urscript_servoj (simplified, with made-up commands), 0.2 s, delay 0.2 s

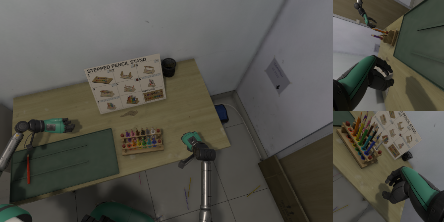R joints 48 36 -35 77 65 -66 -37, 607 -219 899, 10 -7 -99, 62 78 1, 24, tips 15 27 124, 21 66 125, 4 66 126, -13 67 122, -28 69 110. L joints 1 50 9 86 -81 63 71, 485 412 855, 55 -1 -83, -19 97 -13, 16, tips 15 -32 124, 24 -62 126, 7 -62 126, -10 -41 66, -21 -39 59. Torso joints 295. Base. Camera 271 -228 1937, 41 16 -90, 37 -93 1
right: servoj([0.8312, 0.6308, -0.6043, 1.3421, 1.1352, -1.1465, -0.6501])
right: rq_move(192)
right: set_thumb([0.015, 0.027, 0.124])
right: set_index([0.021, 0.066, 0.125])
right: set_middle([0.004, 0.066, 0.126])
right: set_ring([-0.013, 0.067, 0.122])
right: set_little([-0.028, 0.069, 0.110])
left: servoj([0.0092, 0.8700, 0.1512, 1.5003, -1.4215, 1.0968, 1.2307])
left: rq_move(213)
left: set_thumb([0.015, -0.032, 0.124])
left: set_index([0.024, -0.062, 0.126])
left: set_middle([0.007, -0.062, 0.126])
left: set_ring([-0.010, -0.041, 0.066])
left: set_little([-0.021, -0.039, 0.059])
set_torso([0.295])
set_base([0.000, 0.000, 0.0000])

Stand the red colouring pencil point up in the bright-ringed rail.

right: servoj([0.8313, 0.6313, -0.6042, 1.3429, 1.1350, -1.1465, -0.6498])
right: rq_move(191)
right: set_thumb([0.016, 0.027, 0.124])
right: set_ring([-0.012, 0.066, 0.122])
left: servoj([-0.1848, 0.7976, 0.5020, 1.3552, -1.4736, 1.4176, 1.3600])
left: set_ring([-0.010, -0.041, 0.065])
